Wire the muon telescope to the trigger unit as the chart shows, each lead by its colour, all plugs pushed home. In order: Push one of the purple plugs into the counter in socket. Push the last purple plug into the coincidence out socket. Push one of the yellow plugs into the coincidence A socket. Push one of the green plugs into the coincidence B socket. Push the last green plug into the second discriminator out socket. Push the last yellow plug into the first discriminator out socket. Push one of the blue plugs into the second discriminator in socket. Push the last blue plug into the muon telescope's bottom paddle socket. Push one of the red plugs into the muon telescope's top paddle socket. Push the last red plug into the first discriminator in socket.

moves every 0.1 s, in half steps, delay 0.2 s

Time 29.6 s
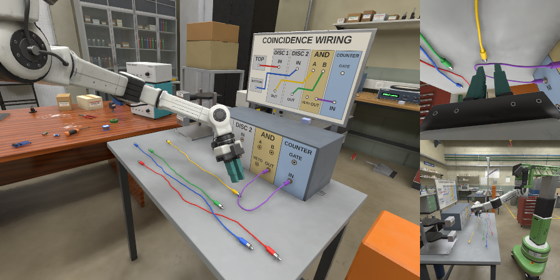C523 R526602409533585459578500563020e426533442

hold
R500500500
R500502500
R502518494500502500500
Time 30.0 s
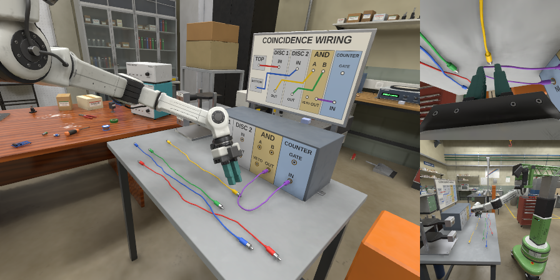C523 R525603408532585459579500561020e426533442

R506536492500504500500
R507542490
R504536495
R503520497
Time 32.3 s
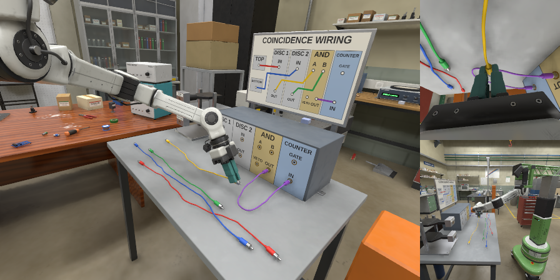C523 R525601411543585470557500582011e422528445

R508468512500462500500e509450508
R508470512500462500500e513454505
R508470512499462502500e516454504
R511470511499462502500
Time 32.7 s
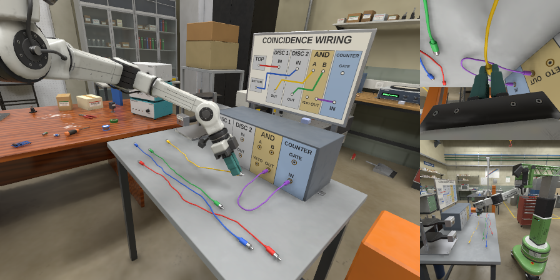C523 R527594414550585484532499595011e423517447

R512470512500462500500
R512470514500462500500
R512470514500462500500
R512472514500462500500
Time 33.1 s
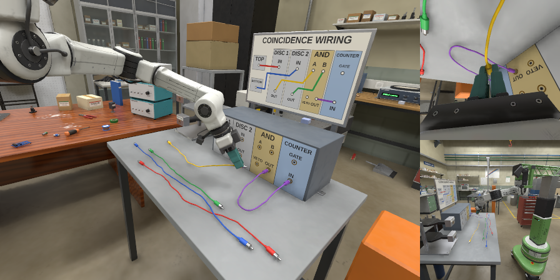C523 R529588416552585497505500600011e426510447

R513474514500462500500e527478494
R515476517500462500500
R517478520500462500500
R518482523500460500500
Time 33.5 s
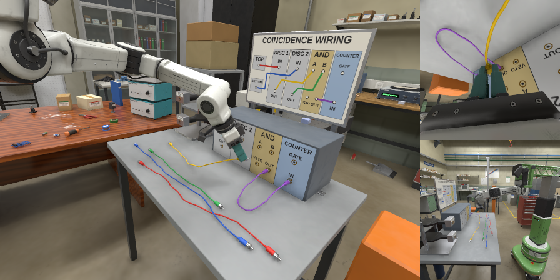C523 R532583419551585512478500598011e431506446

R520486526500462500500
R521492528502462501500
R521498528500464500500e537502485
R521502526500472500500e531500487
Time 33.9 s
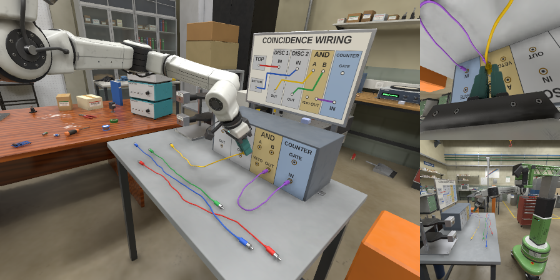C523 R536579425546585525452500588011e438506444

R518506525500482500500
R511504515
hold
hold
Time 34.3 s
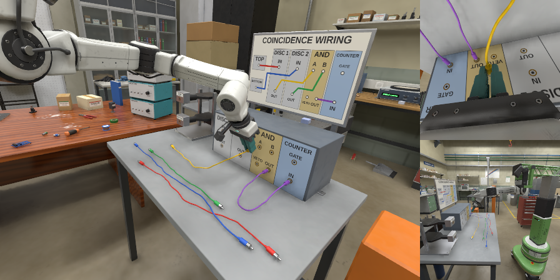C523 R540580430540585533437500577011e443507442

hold
R512508518
R524512536
R526510535
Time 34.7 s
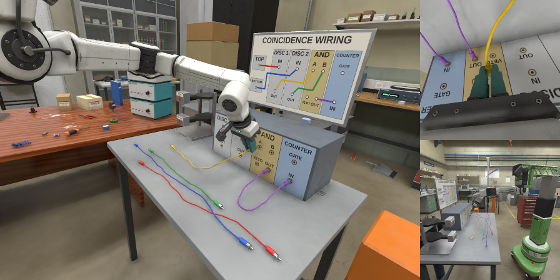C523 R540580431540585533437500578011e443507441

R523502523501500498500
R522500516e514500493
R519500517503500497500e511498494
R520500515e511502494
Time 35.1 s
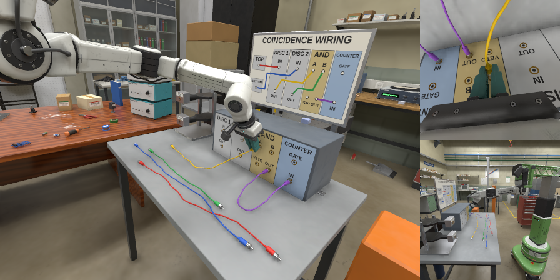C523 R545582437541585533437500577011e445509440

R523500518504500495500e509506495
R521502518e506506496
Re503500499
hold
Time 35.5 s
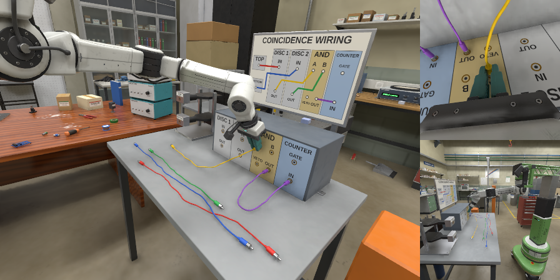C523 R547582439540585534436499577011e447510439

hold
R511502509502500494500
R507502505502500496500
R502500501501500498500
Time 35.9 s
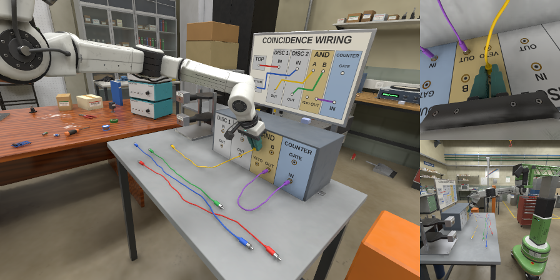C523 R547582439540585534436499577011e447509439

R499500497500500500500
R499500497
R499500497
hold
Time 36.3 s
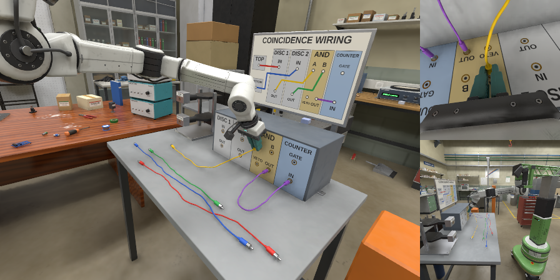C523 R547582439540585534436499577011e447509440

hold
R499500497497500501510
R499500497497500501509
hold
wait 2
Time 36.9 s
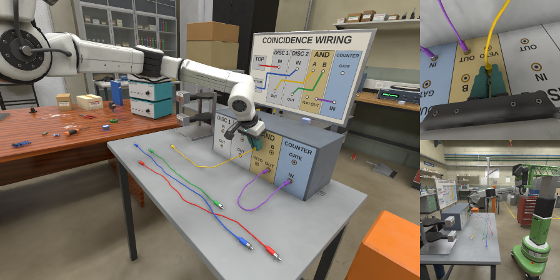C523 R547582438540585533436500577016e447509440

hold
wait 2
R480484485
R463470469500502500500
R456470460501514498500
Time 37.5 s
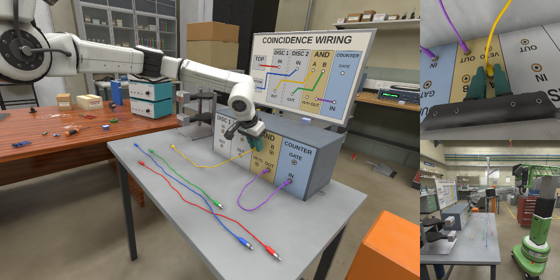C523 R546581437540586533436500577020e445509440

R461484459500526500500e460480518
R463496460500534500500
R467504460500536500500
R471512461500538500500
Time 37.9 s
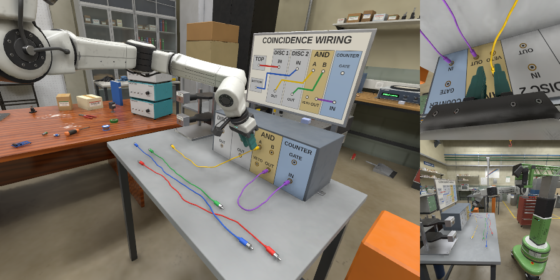C523 R537577429545585526450500586020e437505444

R474516463500538500500
R475520466500538500500e467506510
R475522468500538500500e473508506
R477522468500538500500e473510506
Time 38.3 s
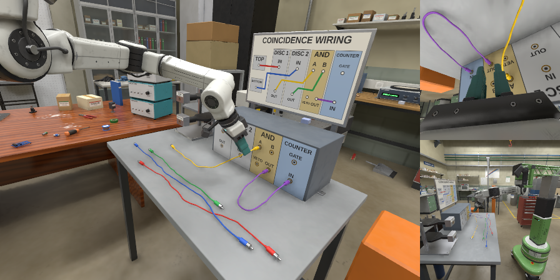C523 R531580421551585513475500597020e429507446

R477526468500538500500e476512505
R478526469500538500500e479514504
R478526469500538500500e481516503
R478524469498538499500e481514503
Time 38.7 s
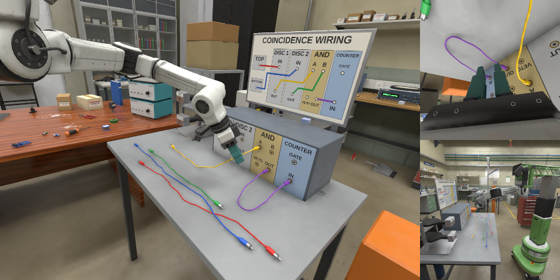C523 R526586415553585499503499600020e424509447

R477524468498538499500
R476524470500536500500
R475526468500538500500
R475526468500538500500
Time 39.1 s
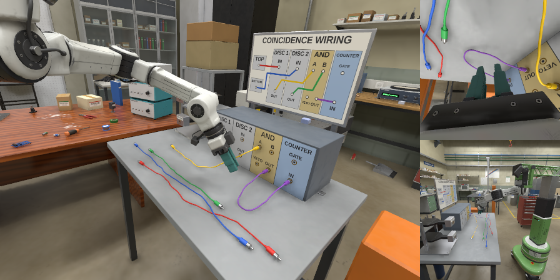C523 R522591408551585485529500596020e421513448

R473524467500538500500
R473524467500538500500
R471526466500538500500e489532495
R469526465500538500500e493528495
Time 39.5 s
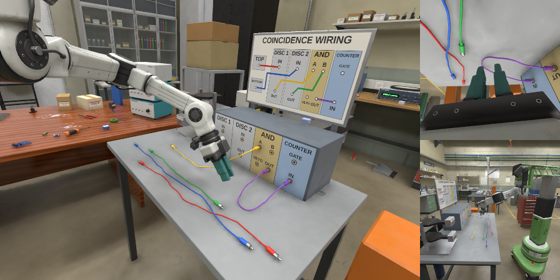C523 R516596401544585471555500584020e418520447

R470524463500536500500e496526494
R472522469500526500500e495520496
R477518473500516500500
R485510483
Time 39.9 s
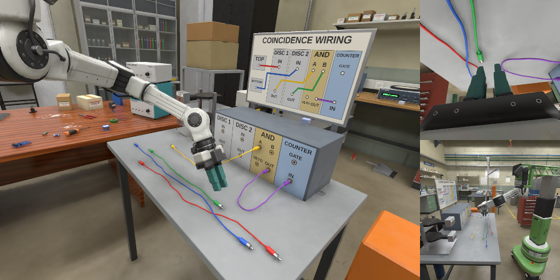C523 R510602394536585461573500568020e416525446

hold
hold
hold
R504518495500502500500
R506536492500504500500
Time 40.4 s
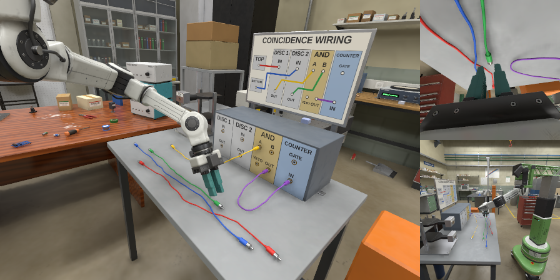C523 R508603392535585460575500566020e416526446

R507544490
R505536493
R503522497
hold
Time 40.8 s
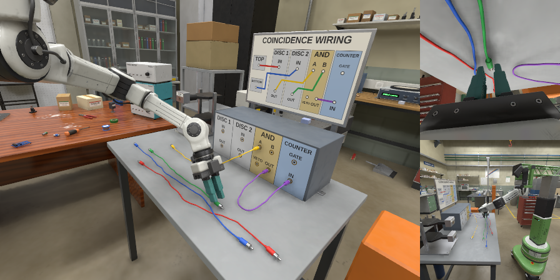C523 R509610390534585460576500565020e418532444

R500500500
R500500500500500500480
hold
hold
hold
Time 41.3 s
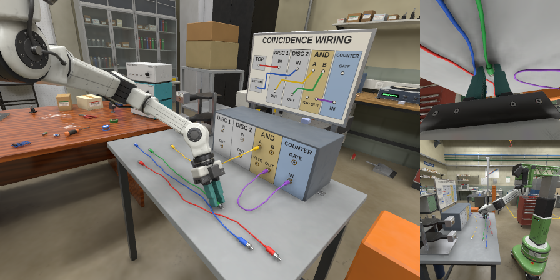C523 R509612390534585460576500565016e418533444

hold
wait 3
R506478502500496500500e506478507
R510456507500488500500
R513444510500476500500
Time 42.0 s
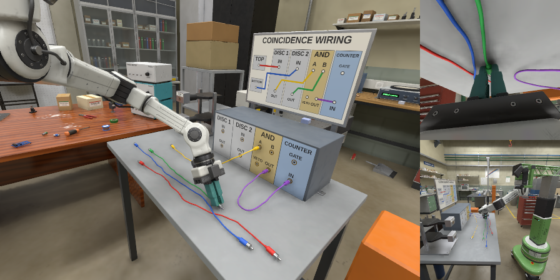C523 R510611390534585460576500565011e419531444

R515448511500466500500
R518450514500462500500
R523454516500460500500e512452507
R526458520500460500500e517452505
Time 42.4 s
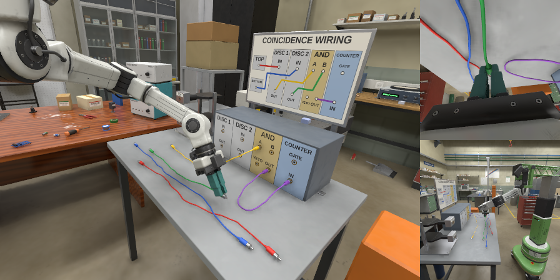C523 R513601392542585467562500578011e419521447

R527462522500460500500
R528466525500460500500
R530470526500460500500
R532474527500460500500
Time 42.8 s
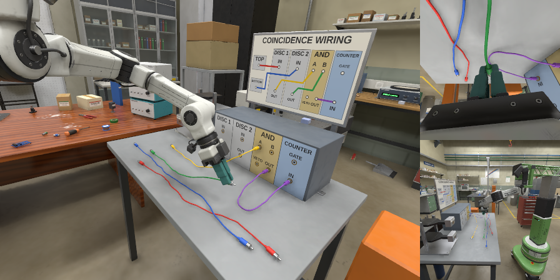C523 R518592397549585480538500593011e423513447

R534476527500460500500
R533476529500460500500e529494493
R533476529500460500500e528490495
R533478529500460500500e534492491
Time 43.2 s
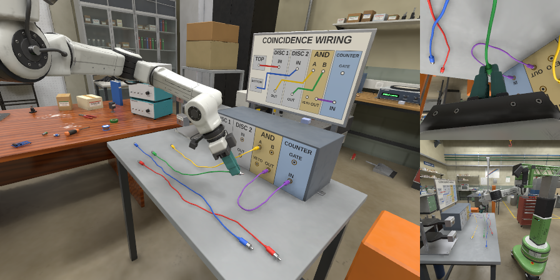C523 R525587403553585495510500600011e427512447

R535480530500460500500
R535482530500460500500
R535482530500460500500
R534484532500460500500
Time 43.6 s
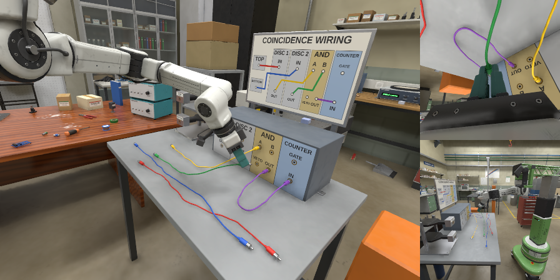C523 R532582409552585510480500598011e434511444

R536488533500460500500e547496481
R538492533502460501500e547494481
R539496532502462501500e549500477
R535500530500470500500e542502479
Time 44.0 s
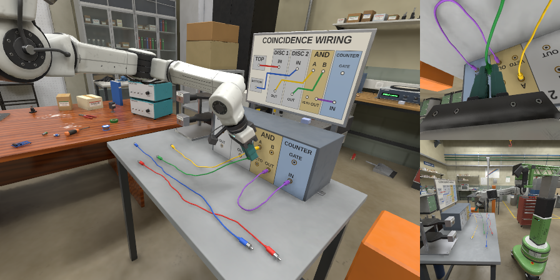C523 R540580416547585525453500588011e444511441

R531504524501482498500
R518504514501492498500
hold
hold
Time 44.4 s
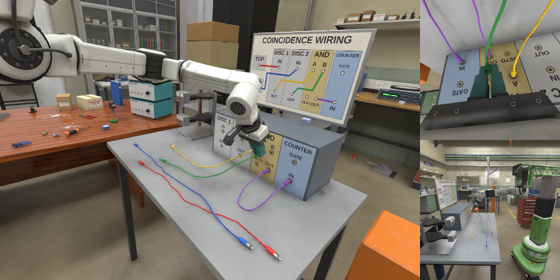C523 R547580422541585533437500578011e450512437

hold
hold
R519506510
R535512519499498502500
R536510522
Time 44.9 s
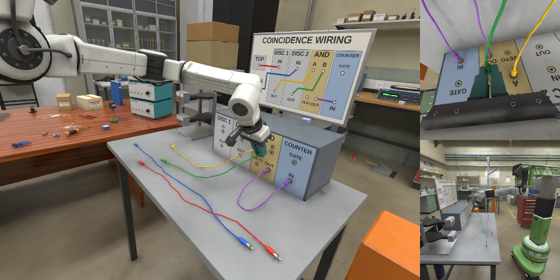C523 R547580422541585533437500578011e451512437

R527502518
R521498518503500497500
R518500514
R519500517503502497500
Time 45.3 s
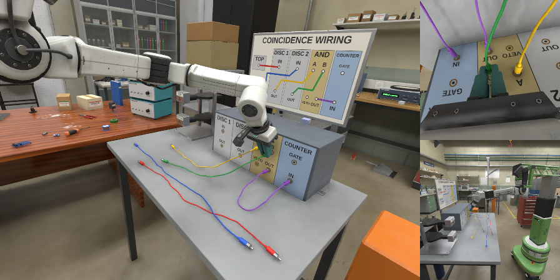C523 R555582427540585534436500577011e455514434

R523500518504502495500
R519500517
Re503494499
hold
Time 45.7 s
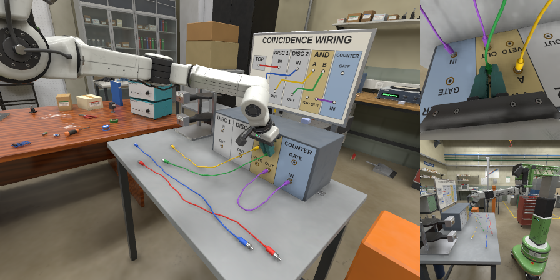C523 R556582428540585534436499577011e456515433

hold
R511500509502500494500
R506502507502500496500
R503500503499500497500
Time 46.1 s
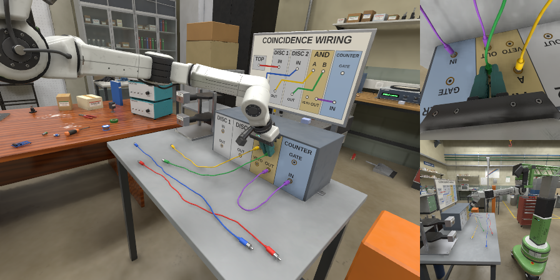C523 R556582428540585534437499577011e456514434

R500500500498500499500
R498500499
hold
hold
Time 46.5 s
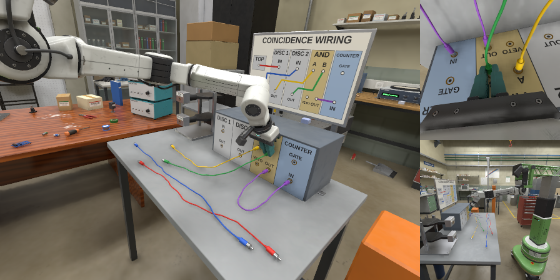C523 R556582428541585533437500577011e455514434

hold
hold
R498500499499500502510
R498500499499500502509
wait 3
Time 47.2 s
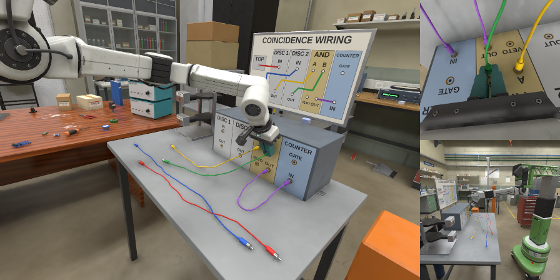C523 R556582428541585533437500577011e455514434

hold
hold
hold
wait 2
R481482488
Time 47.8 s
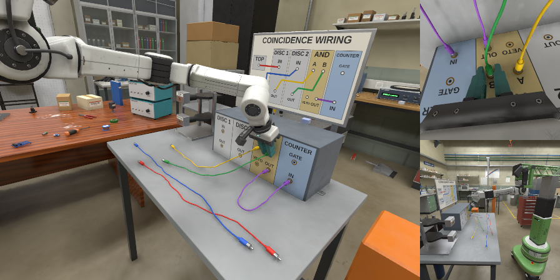C523 R556582428540585533437500577020e455514434

R460468477500498500500
R438464478501486498500
R427476488500472500500e470476520
R423488502500464500500e471482518
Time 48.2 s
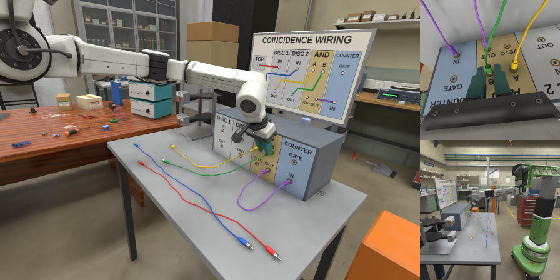C523 R548577424539585535434500575020e451511437

R425500514499462502500e471492516
R426512521499462502500e476504511
R430518527499462502500e473506512
R434520528500462500500
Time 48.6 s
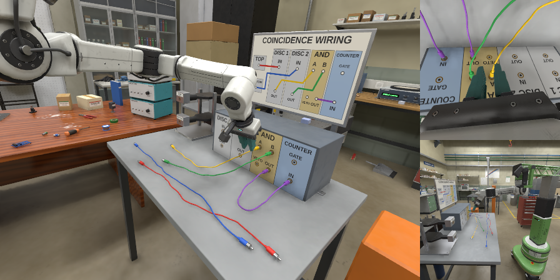C523 R532577427529585544416500555020e445509440

R436520529500462500500
R436520527500460500500
R438520528501460503500
R439520526501462503500e477512508
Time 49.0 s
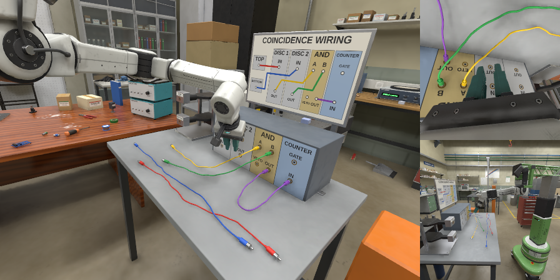C523 R519581433516585550404501529020e439512443

R439518526500462500500e475512507
R437518525500462500500e470512509
R440520524500462500500
R440520524500462500500
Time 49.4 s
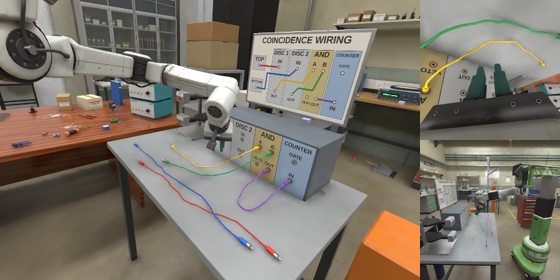C523 R505585438501585552400500502020e433515444

R440518524500462500500
R438518524500462500500
R438518524499462502500e470512505
R438518524499462502500e475492507
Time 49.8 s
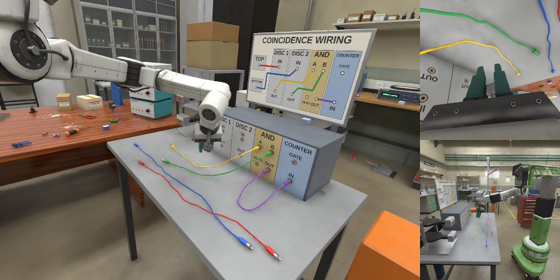C523 R493589443487585550403500474020e426521446

R438520524500462500500e473488508
R438520524500462500500e467502506
R436520523500462500500
R436522523500462500500
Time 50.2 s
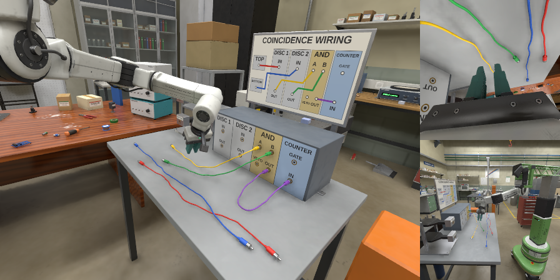C523 R479594449473585544414500448020e420520447

R433524524500462500500
R433526524500462500500
R435526525500464500500e455518498
R446524520500474500500e464512498
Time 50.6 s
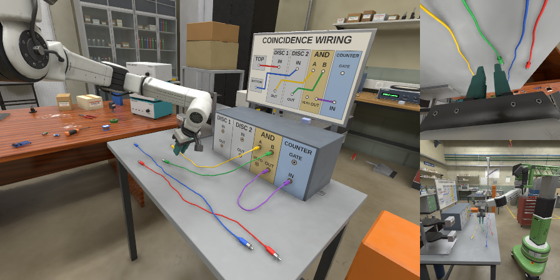C523 R465599454462586535432500427020e409526447

R458518517500484500500e470508498
R475510509500492500500
hold
hold
